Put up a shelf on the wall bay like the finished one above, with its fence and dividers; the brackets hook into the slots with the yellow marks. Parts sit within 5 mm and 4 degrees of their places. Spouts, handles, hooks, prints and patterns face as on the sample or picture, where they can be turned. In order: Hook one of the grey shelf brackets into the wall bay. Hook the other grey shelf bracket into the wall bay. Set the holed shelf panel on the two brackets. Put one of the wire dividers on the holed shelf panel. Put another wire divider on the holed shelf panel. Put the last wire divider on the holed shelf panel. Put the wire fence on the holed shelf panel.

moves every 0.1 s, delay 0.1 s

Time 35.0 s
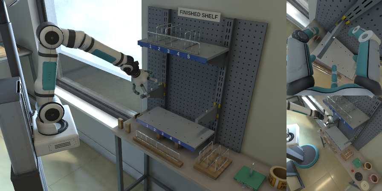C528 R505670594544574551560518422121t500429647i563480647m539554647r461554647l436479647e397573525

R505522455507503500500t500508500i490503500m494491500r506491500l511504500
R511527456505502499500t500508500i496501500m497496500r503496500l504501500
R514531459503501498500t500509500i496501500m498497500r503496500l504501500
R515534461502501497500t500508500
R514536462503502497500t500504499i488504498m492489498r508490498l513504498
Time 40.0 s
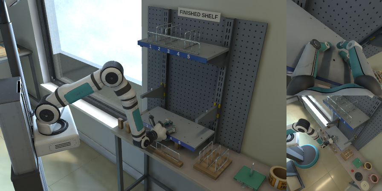C528 R539722569569514571566531431035t500475647i522493647m514517647r483523647l472491647e463617523

Rt500507499i494502499m495496499
Rt500507499i494502499m495496499
Rt500507499m495496499
Rt500507499i496501500m495496499
Rt500508498i496501500m494496499
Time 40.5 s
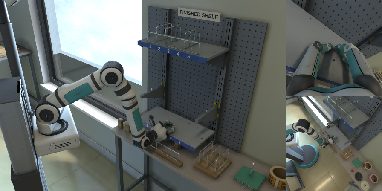C528 R539722569569513571566531431028t500480648i514495646m511512647r482524647l471491647e463617523

Rt500508498i496501500m494496499
Rt500509498i496502500m494496499
Ri495502500m494495499
Rt500509498i495502500m493494500
Rt500510498i493503501m492493501
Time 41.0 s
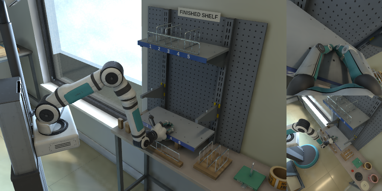C528 R539722569569512572566531431023t500483649i510495648m509508649r482524647l471491647e464617522

Ri493504501
Rt500511497
R500500499t500513493i487506492m488488491r507491496l510503496
R498491498t500523485i473511478m479474478r516479487l525508487
R496480496t500532476i463514463m472464462r522470476l535511477
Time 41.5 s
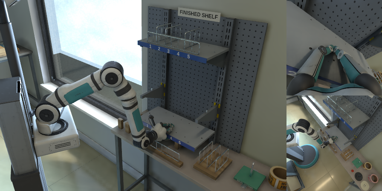C528 R539720568569512572566531431014t500488648i505498649m506507651r485518645l476494644e463616522

R490472491t500531476i463513462m472463459r522473476l532509477
R484467484498500502500t500528479i465510465m474463460r523477478l531504479
R475468474497500503500t500527479i466510466r523480479l530502481
R468470468497500503500l530501481
R465473465497500502500
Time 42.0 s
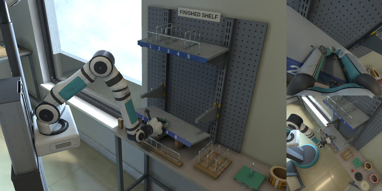C528 R529707558568520570564531429010t500491646i502500646m503508650r482512643l479499643e449599515

R464474464497500502500
R464475464498500502500
R465475466498500502500
R470478470498500502500
R475481475499500501500
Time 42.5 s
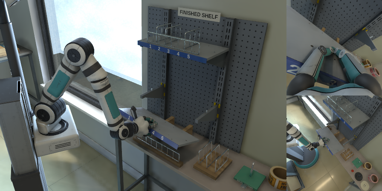C528 R510695538567529568562530427010t500491646i502500646m503508650r482512643l478499643e428584507

R484487483
R491491490501499499500
R497494496501499499500
hold
R499497500
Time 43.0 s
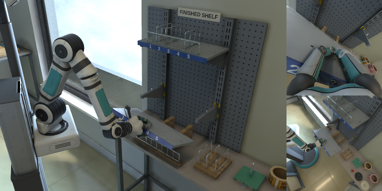C528 R505692533566531569562530427010t500491646i502500646m503508650r482512643l478499643e423581506

hold
hold
hold
R498484499
R498470500500500498500
R498456500500500497500
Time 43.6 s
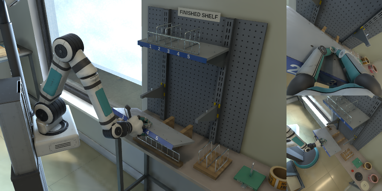C528 R505688533566530569562529427010t500491646i502500646m503508650r482512643l478499643e417579508

R498448501500499497500
R500444501500499496500
R502447503501499496500
R508459509503499495500
R516475516504500494500
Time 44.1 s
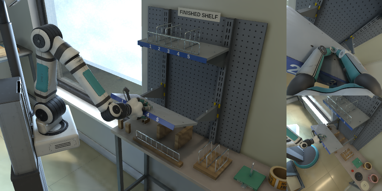C528 R506662535566528569564526428010t500491646i502500646m503508650r482512643l478499643e396573516

R526493525507500492500
R533506531508500491500
R536514534508500491500
R535515534508500491500
R531514531507500492500
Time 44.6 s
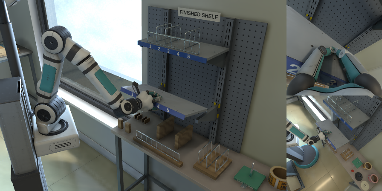C528 R523663552569511572568526431010t500491646i502500646m503508650r481512643l478499643e418578516

R527511528506500494500
R525510526505500495500
R524509524504500496500
R519508519503501497500
R513504513502501497500
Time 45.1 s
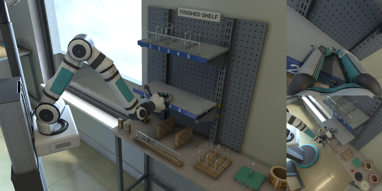C528 R538670567569500572570526433010t500491646i502500646m503508650r481512643l478499643e436587521

R508501507502500497500
R504499504
hold
hold
hold
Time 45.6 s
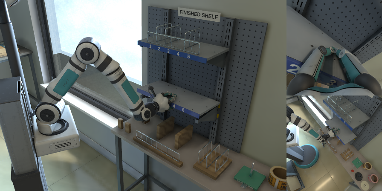C528 R541672571569498572570526434010t500491646i502500646m503508650r481512643l478499643e439589522

hold
R499497499502500498500
hold
hold
hold
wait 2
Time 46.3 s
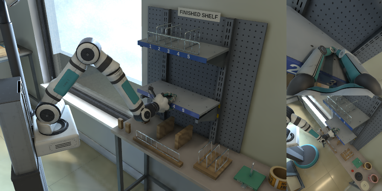C528 R541672571569497572570526434010t500491646i502500646m503508650r481512643l478499643e439590522

R499496499
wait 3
R502500501501500498500
R504504502501500497500
R502506502502500497500
R500506500
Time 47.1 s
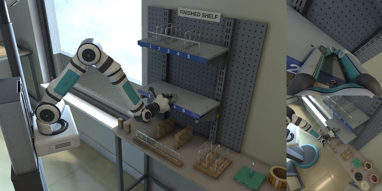C528 R542674572569496572571525434010t500491646i502500646m503508650r481512643l478499643e442592523

R498505499502500498500
R498505499502500497500
R499505499503500497500
R499505499504500497500
R499502499503500497500
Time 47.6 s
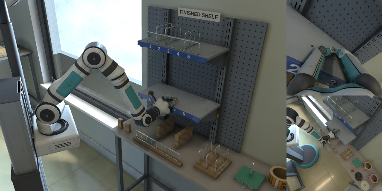C528 R542678572569492572571525435010t500491646i502500646m503508650r481512643l478499643e447596523

hold
hold
R499499499500500500500t500519487i474508477m481470474r518483486l525503485
Rt500501498i502499500m493487490r509497498l500493504
Rt500464508i549483510m518521505r489527509l452479509
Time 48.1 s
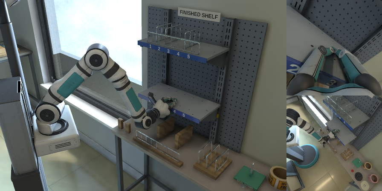C528 R542679572569491572572525435010t500491647i502500646m503508650r481512643l478499643e447597523

Rt500429504i596468494m544557501r472551507l419470494
R499500500t500429498i601468483m547563497r468555502l418471481
Rt500454493i570478474r476538496
Rt500482494i531490481r487520494
Rt500494498i511496491m507509496l492497493
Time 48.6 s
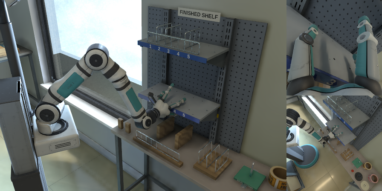C528 R542679572569490572572525435152t500414648i605466636m549567649r451567649l393466634e448597523

Rt500497498i505498495m503504498
Rt500498499
Ri503499497
R496499496499500501500t500507500i503499497m498498500r502498500
R489499490498500503500t500512500m496494500r504495500
